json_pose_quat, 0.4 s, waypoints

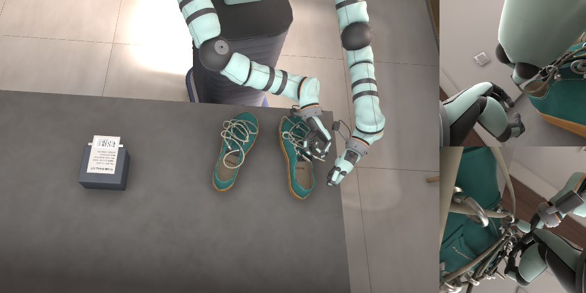R 647 36 106, 76 -60 -23, 62 78 0, 0, tips 12 33 90, 16 44 92, 6 38 53. L 717 75 65, 37 -46 -81, -62 52 -58, 7, tips 15 -26 91, 15 -53 91, 5 -36 62. Base. Camera 917 -356 1014, -36 14 -92, 23 97 6
{"right": {"position": [0.647, 0.036, 0.106], "rotation": [0.587, 0.258, 0.739, -0.204], "gripper": 0.000, "thumb": [0.012, 0.033, 0.090], "index": [0.016, 0.044, 0.092], "middle": [0.006, 0.038, 0.053]}, "left": {"position": [0.717, 0.075, 0.065], "rotation": [0.078, -0.386, 0.868, -0.302], "gripper": 0.007, "thumb": [0.015, -0.026, 0.091], "index": [0.015, -0.053, 0.091], "middle": [0.005, -0.036, 0.062]}, "base": [0.000, 0.000, 0.000]}

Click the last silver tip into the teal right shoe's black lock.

{"right": {"rotation": [0.586, 0.259, 0.740, -0.204], "thumb": [0.012, 0.030, 0.090], "index": [0.016, 0.046, 0.092]}, "base": [0.000, 0.000, 0.001]}
